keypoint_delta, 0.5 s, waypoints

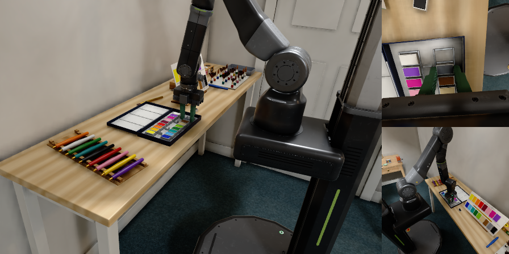R 18 472 1021, 2 100 5, 90 1 -44, 31. Base. Camera 497, 3 45 89, 100 -7 0

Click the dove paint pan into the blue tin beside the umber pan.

R501507501526500485472500511 B500500500
